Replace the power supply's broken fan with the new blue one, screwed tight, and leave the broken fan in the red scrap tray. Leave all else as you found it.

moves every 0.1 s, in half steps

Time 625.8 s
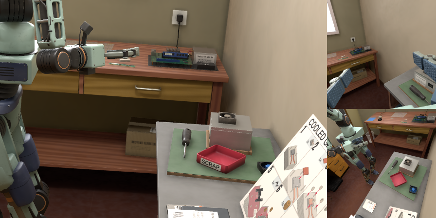C520 R473598650552506585585483450138e418511615

hold
B505499500
B518497500
B533494500
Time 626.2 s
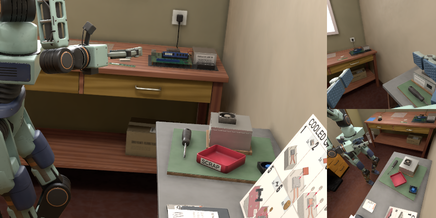C520 R477598650552506585585483449138e421511615

B545492500
B548492499
B543493499
B529495500
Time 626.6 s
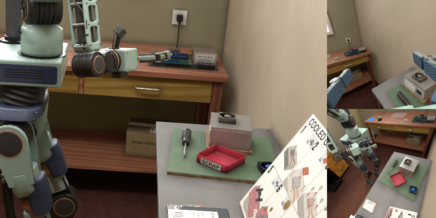C520 R497598648552507585585483449138e441511613

B511498500
hold
hold
hold
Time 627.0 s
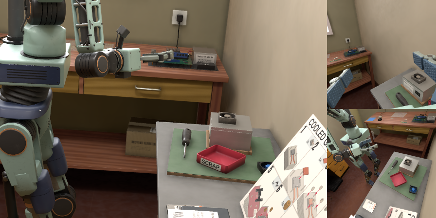C520 R498598648552506585585483449138e443511613

hold
hold
R502502501497494501500
R506504502493486500500
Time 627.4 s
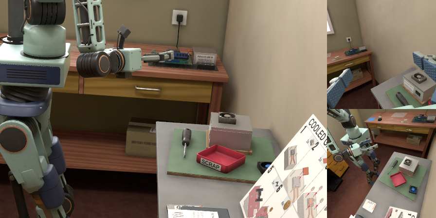C520 R498598648550508586586483452138e444511613

R513506506486472500500
R518510509479458499500
R521512511473448497500
R524514511472440496500
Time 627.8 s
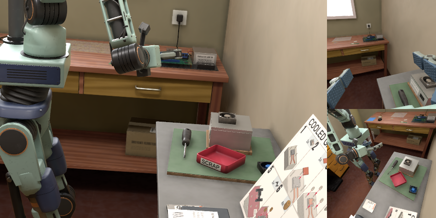C520 R502601650519522596596476486138e451512617

R524514511471436493500
R524514511473436494500
R524514511474438493500
R524514511476438489500
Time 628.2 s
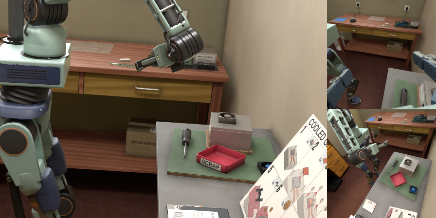C520 R507604652475542588589473538138e465517623

R523514508479436489500
R522514507480436490500
R523514508480434490500
R523512508483436489500
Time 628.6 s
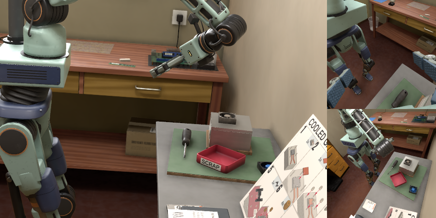C520 R512607653442556559557476579138e478523633

R523512508484436487500
R523512508486434488500
R523512508485432490500
R524514506487432491500
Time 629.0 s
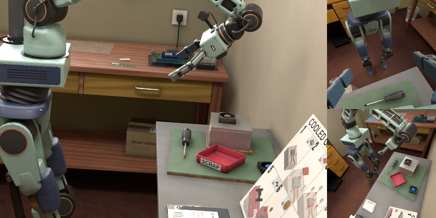C520 R517609655427566519510482598138e488527646

R524512506489432491500
R524512506489432491500
R524512506488432492500
R526512505490430493500
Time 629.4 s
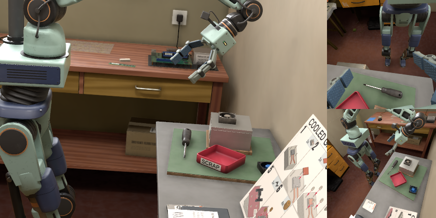C520 R523612656432570477459491591138e491527660

R527510506492432495500
R527510506491434496500e489480543
R528510509491432496500e485476541
R526510507491432496500e480472537
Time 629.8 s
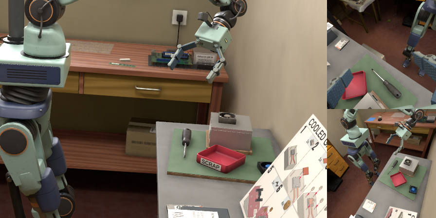C520 R529615657456569443419497559138e489523670

R526510507489432498500e477470535
R526510507489432498500e478472531
R528510509488432500500
R528510509488432500500
